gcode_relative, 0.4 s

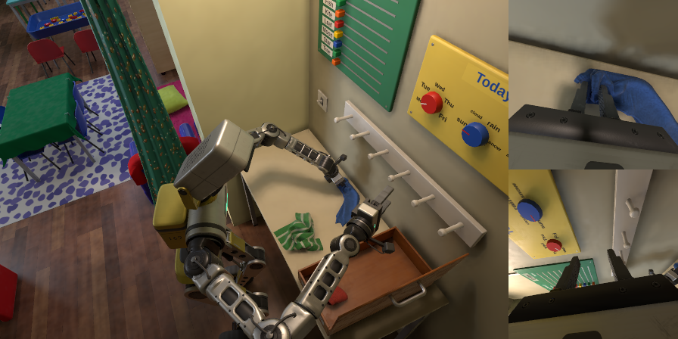R 597 -93 503, 73 68 0, 5 -6 -100, 51. L 600 345 19, 44 14 -89, 33 -94 1, 21. Base. Camera 288 -614 1284, -7 66 -75, 99 -4 -12

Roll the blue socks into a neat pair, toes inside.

T2 G91 G1 X0.4 Y-0.2 Z0.2 A0.1 B0.2 C-0.1 S8.4
